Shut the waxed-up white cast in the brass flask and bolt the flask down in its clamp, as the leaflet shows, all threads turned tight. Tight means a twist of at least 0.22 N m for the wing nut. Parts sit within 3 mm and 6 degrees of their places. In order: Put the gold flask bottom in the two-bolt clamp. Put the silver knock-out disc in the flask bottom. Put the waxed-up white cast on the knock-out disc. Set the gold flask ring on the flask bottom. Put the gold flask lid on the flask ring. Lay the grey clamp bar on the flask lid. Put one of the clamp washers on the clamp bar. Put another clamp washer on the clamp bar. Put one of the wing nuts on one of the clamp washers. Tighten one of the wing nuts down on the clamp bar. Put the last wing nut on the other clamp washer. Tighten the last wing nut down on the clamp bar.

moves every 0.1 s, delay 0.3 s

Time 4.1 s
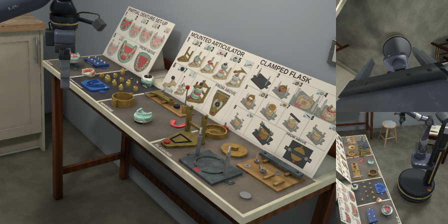C524 R445599500499600500524500403110e367566484

hold
B502502500
B508506500
B516513500
B524519500
B532525500
B538530500
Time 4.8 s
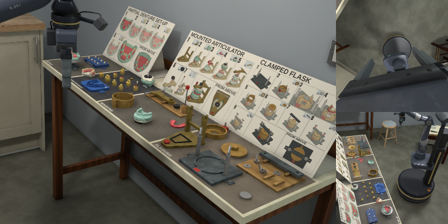C524 R447599503499600500524501403110e369566487

R501500501 B542534500
B547538501
B551541501
B552542500
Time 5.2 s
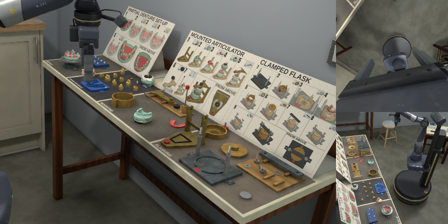C524 R460599520499600500524501403110e382566503

B552542500
B552541500
B551540500
B546537501
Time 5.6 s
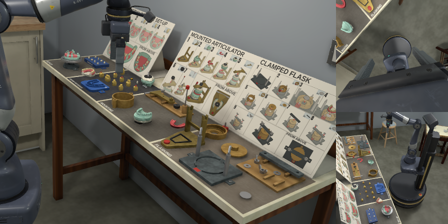C524 R475599540499600500524500403110e395566521

B542534501
B537530500
B530525500
B523518500
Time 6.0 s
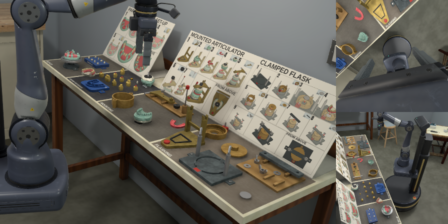C524 R492599562499600500524500403110e412566543

B516512500
B508506500
hold
hold
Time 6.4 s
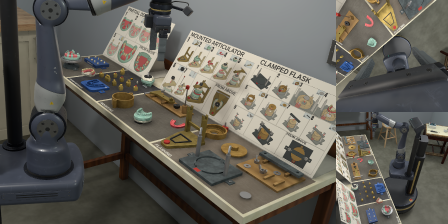C524 R502599575499600500524500403110e423566557

hold
hold
R506503502500493500500
R513506504500485500500
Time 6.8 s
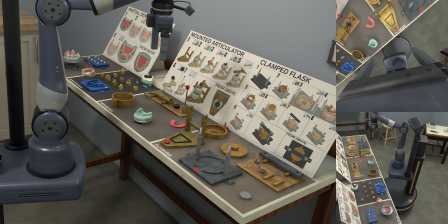C524 R502599575499600500524500403110e424566559

R521512507500482500500
R527518509500482500495
R530521509500482500500
R530522509500483500500
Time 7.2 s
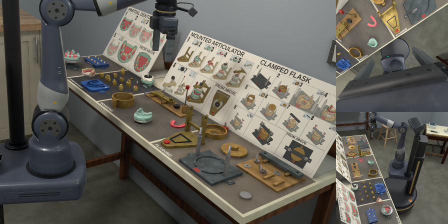C524 R506601577499600500538501407110e427566559

R530522510500483499500
R530522511500482499500
R530521510500482500500
R530522510501482500500
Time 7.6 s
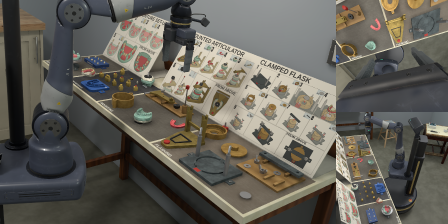C524 R519610582498600500561501421105e438567562

R530522510501483499500
R530522510500483499500
R529522509500483500500
R529523509500482500500
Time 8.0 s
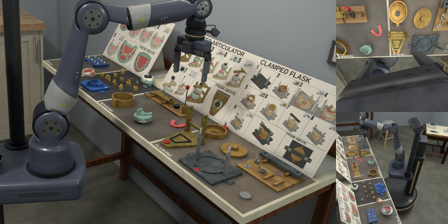C524 R532620587499600500580501441105e450571565

R528524509500482499500
R527525510500482499500
R525527509500483499500
R523529508500483500500
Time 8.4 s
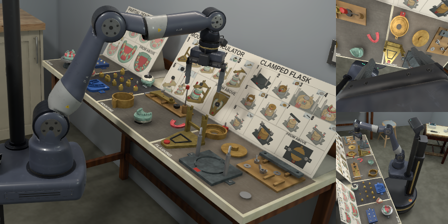C524 R545630592499600500593501464105e463576569

R521531506501483500500
R517533505501483499500
R513535504500487499500
R509534503500492499500
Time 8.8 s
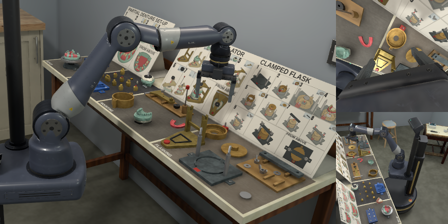C524 R556643597499600500599501490105e474584573

R504528501500496500500
R501518500
R499509500
hold
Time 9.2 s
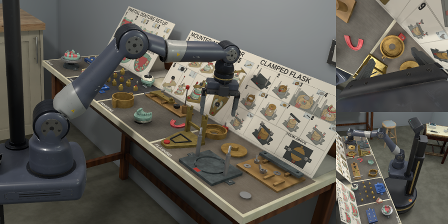C524 R561659599499600500600501508105e481590575

R499499499
hold
hold
hold
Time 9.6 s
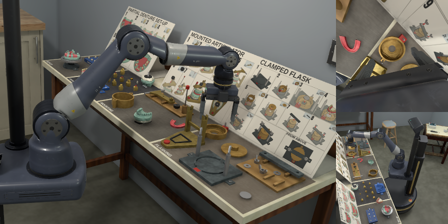C524 R561662599499600500600501508105e481590575

R499498499
R498498499
hold
R499499499
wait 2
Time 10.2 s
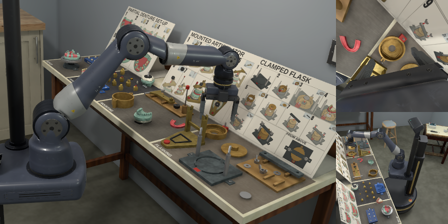C524 R561661599499600500600501507105e481590575

R499502499
R499505499
R500507500
R500507500500501499500
R499507500
R499506499
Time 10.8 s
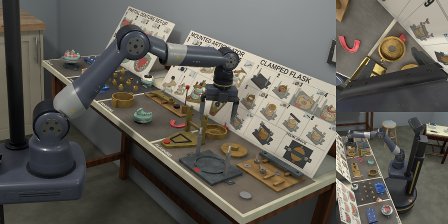C524 R561663599499600500600501507105e482591575

R499507499
R499508499501501500500
R500508500
R499507500500500500500
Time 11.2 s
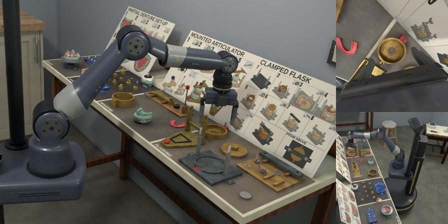C524 R561666599500600500600500506105e482591575

R499507500
R499507499
R499507499
R499507499
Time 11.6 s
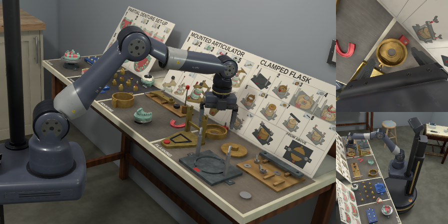C524 R561670599500600501600500506105e482591576

R499507500
R499506500
R499503500
hold
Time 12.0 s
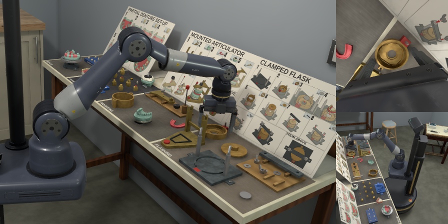C524 R561673599500600500600500506105e483592576

R499499499
R499499499500500500460
R499499499500500500460
R500499499500500500460
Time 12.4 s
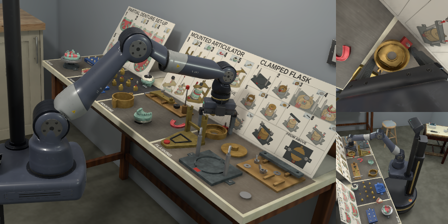C524 R561675599500600500600500506105e483592576

R500499499500500500460
R499499499500500500490
R499499499500500500490
R499498499500500500490
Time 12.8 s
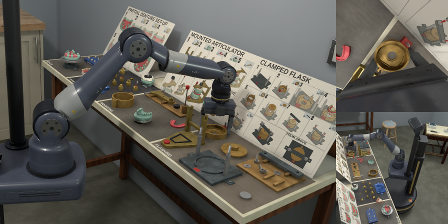C524 R561675599499600500600501506089e484592576

R499495499
R499492499
R499490500
R500490500
R500488500
R499488499
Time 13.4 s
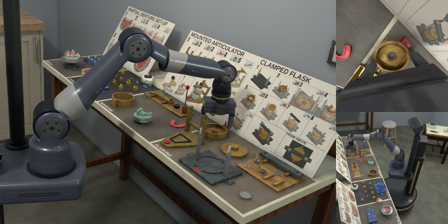C524 R561673599499600500600501506089e483592576

R499489499
R500491499
R499491500
R499493500
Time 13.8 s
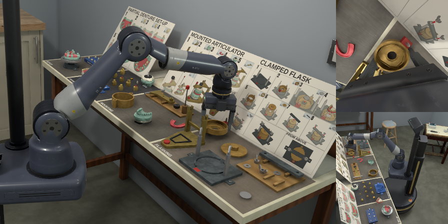C524 R561670599499600500600501506089e483591576

hold
hold
hold
R499489499
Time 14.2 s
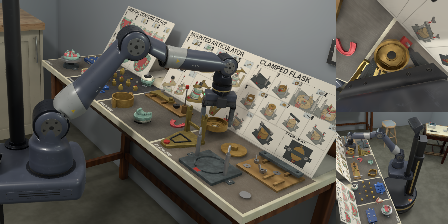C524 R561668599499600500600501506089e482591576

R499480499
R499468499
R499463499
R499466499500503500500
R499475498500506500500
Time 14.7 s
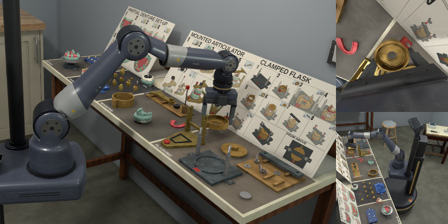C524 R561664599499600500600501506089e481590575

R498481497501511500500
R498484495501515500500
R498486493500517500500
R497488491500518500500
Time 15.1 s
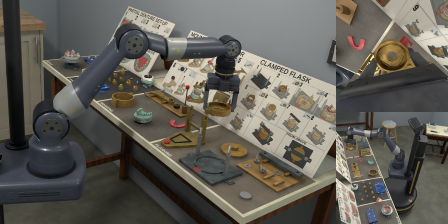C524 R561651599499600500600501502089e480589575

R497489489500518499500
R497491488500518500500
R497493488500517500500
R496493487500517500500
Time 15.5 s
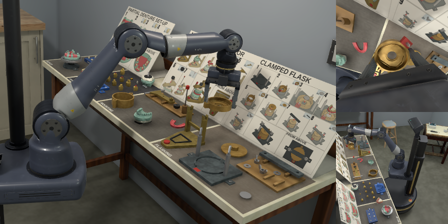C524 R561645595499600501596501473089e479588573

R496494487500517500500
R496495486500518500500
R497496486500518500500
R496496486500517500500
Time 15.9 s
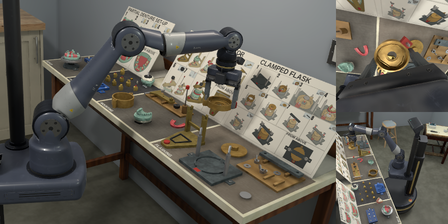C524 R560643591500600501588501452089e478586571

R496497487500518500500
R496497486500518500500
R497498486500517500500
R497497486501517500500
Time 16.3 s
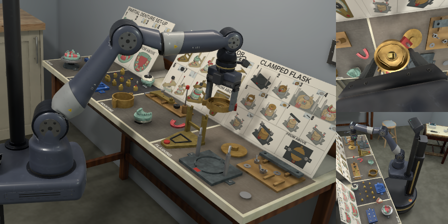C524 R559642585499600500571501430089e476585569

R496497487501518500500
R496497486500518500500
R496497486499517500500
R496497486500517500500
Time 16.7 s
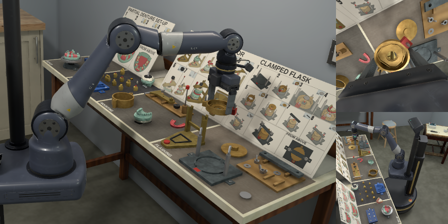C524 R558642579499600501550501413089e475583566

R496497487500518500500
R497497487500518500500
R497497486500517500500
R496497486500517499500
